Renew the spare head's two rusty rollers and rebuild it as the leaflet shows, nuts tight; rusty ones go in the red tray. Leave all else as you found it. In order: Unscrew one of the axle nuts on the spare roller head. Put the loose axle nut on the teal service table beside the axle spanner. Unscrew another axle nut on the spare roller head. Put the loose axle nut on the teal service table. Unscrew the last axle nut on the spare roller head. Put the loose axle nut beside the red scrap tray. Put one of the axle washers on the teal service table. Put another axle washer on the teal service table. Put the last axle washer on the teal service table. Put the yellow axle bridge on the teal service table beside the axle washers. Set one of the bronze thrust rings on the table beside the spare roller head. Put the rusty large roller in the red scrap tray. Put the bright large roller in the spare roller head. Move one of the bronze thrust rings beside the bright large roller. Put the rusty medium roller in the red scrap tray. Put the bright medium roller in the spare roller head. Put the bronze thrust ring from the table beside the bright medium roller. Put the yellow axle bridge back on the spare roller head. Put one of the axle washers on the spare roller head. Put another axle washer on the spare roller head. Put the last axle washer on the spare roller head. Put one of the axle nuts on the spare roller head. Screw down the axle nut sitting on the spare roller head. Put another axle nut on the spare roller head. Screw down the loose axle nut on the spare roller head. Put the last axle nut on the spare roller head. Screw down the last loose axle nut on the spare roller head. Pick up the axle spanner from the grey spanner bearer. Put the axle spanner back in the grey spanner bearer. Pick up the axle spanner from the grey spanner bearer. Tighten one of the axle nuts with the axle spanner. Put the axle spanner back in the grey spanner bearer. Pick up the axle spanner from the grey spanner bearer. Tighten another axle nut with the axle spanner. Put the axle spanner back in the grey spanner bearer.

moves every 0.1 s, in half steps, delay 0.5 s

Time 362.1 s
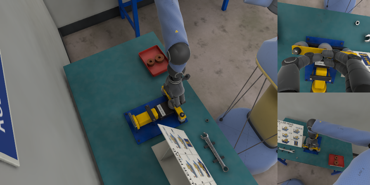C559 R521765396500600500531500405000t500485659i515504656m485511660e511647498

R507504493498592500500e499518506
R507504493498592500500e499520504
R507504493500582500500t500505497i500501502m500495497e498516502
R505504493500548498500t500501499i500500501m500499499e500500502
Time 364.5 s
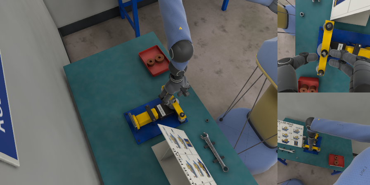C559 R522761395500600500420500440032t500472659i515526661m485526660e513637495

R502502498
hold
hold
R501498494
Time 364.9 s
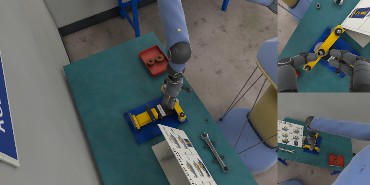C559 R521761393500600500450500413032t500472659i515526661m485526660e513636493

R498498489
R496498489
R495496491
R497496491
hold
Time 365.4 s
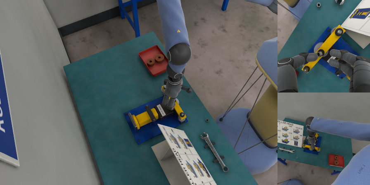C559 R521762393500600500450500413032t500472659i515526661m485526660e513636493

R501498496
R501498496
hold
hold
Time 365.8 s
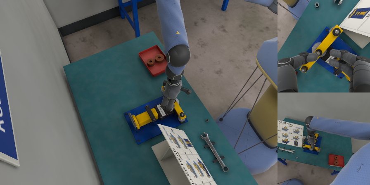C559 R519762391501600500450500413032t500472659i515526661m485526660e512636491

hold
R503498496
R501500496
R501502496
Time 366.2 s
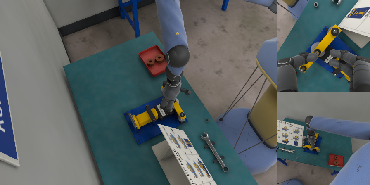C559 R519762390500600500450500414032t500472659i515526661m485526660e512636490

R501502494
R501500494
R501500496
hold
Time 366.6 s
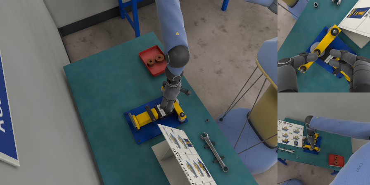C559 R519762390500600500450500414032t500472659i515526661m485526660e512637490

hold
hold
R502494498
R502488498
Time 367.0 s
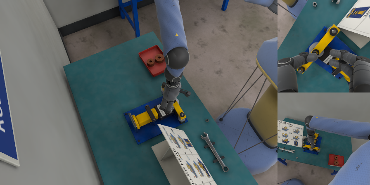C559 R518763389500600500450500414032t500472659i515526661m485526660e512637489

R502486498
R504488499500494500500t500505500i500495500m500495500
R504492501500460500500t500504499i500498499m500498499e504486501
R506496503500422502500t500504500i500496500m500497500e505484497
R506496503500406502500t500502499i500498499m500499499
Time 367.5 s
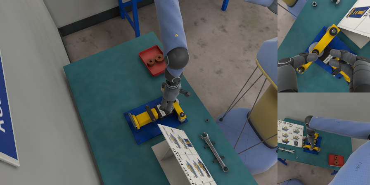C559 R518763389500600500450500414032t500472659i515526661m485526660e512637489

R505496505500404500500t500504499i500497499m500497499e506486503
R505498505502404500500t500499500i500499500m500499500
R506496503502404500500t500501499i500497499m500497499
R506498503500404500500t500498501i500500501m500501501e504490501
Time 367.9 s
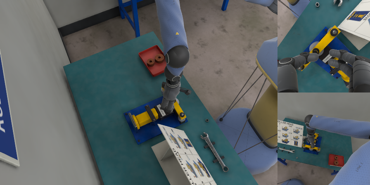C559 R518761390500600500469500405026t500475658i515523660m485523660e513633489

R503498505500404500500t500500501m500500501
R503496505500404500500t500500501e506484503
R505496505500404500500i500501500
R506496503500406500500e506484503
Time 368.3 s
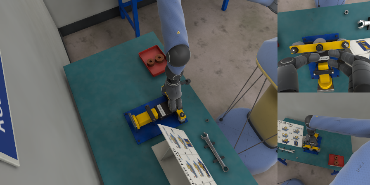C559 R519761391500600500542500409022t500477658i515521660m485522659e514630489

R504496503500406500500
R506496503500404500500e504486499
R506498503500404500500
R506498503500404502500e506484499
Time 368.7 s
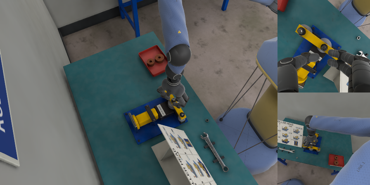C559 R519761392500600500592500462022t500477658i515521660m485522660e515626489

R506498503500404500500
R506494501500404500500e506484499
R506496503500404500500
R508496503500404500500e504488499
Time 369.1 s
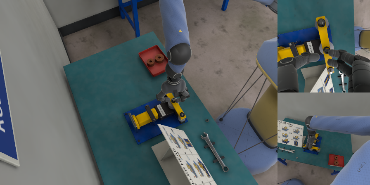C559 R520761393501600500594500534023t500477658i515522660m485522660e516622488

R506498503500404500500e506482499
R505498505500406500500
R508496503500406500500e506486501
R508496503500404500500e506484499
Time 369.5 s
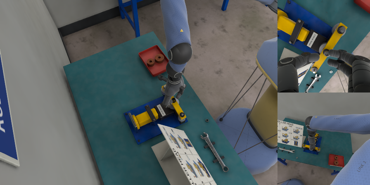C559 R520761394500600500547500588023t500477658i515522660m485522660e518618486

R507496505500404500500e506484499
R507498505500404500500e506486499
R506496503500410500500e506486499
R504496501500446500500
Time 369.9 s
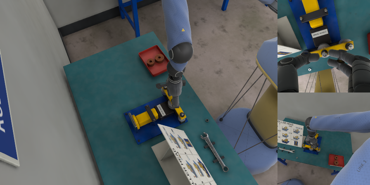C559 R521761395500600500475500597023t500477658i515522660m485522660e519614485

R502498500500482500500
hold
hold
R503504496500462500500m500499500
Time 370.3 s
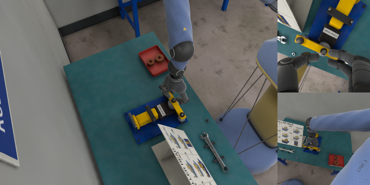C559 R522760396500600500416500555023t500477658i515522660m485522660e521610484

R503512494500424500500t500502499i500498499m500498499
R503518492500432500500t500501500i500499500m500499500e489520494
R503520494500456500500t500504500i500496500m500496500e482540509
R502514498t500504500i500495500m500495500e483542517
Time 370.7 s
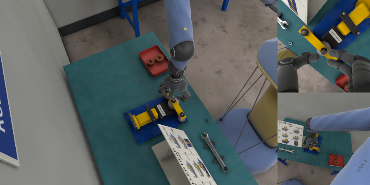C559 R522760396500600500409500541023t500477658i515522660m485522660e521610484

Rt500504500i500495500m500495500e486536520
R504496499500504502500t500503500i500495500m500495500e491528519
Rt500498500i500495500m500495500e493524515
R503498496500504500500i500495500m500495500
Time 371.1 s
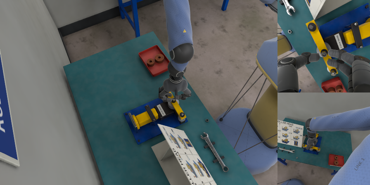C559 R522764395500600500400500498020t500478658i515521660m485521660e519613482

R502498498500506500500i500495500m500495500
R502498498500506500500i500495500m500501500
R504498499500510500500i500495500m500501499
R504498499500542500500t500503499i500499499m500498499
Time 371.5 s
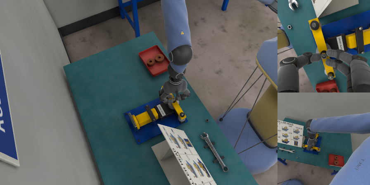C559 R522765395500600500400500495010t500482658i515515660m485515660e517619486

R503498496500576500500t500506498i500498498m500495498
R502498498500592500500t500508497i500497497m500493497e494520509
R502498498500594500500t500507497i500496497m500493497
R503498496502594500500t500505499
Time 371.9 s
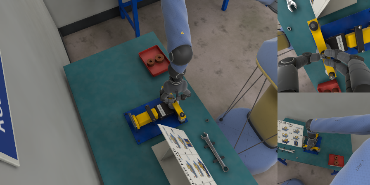C559 R522765395500600500400500499009t500479658i515510660m485512660e517620486

R503498496500594500500t500502500i500498500m500495499e495520507
R500498498500594502500m500495498
R500498498500594502500i500498499
R500500498500594500500i500499499m500496498e496522511
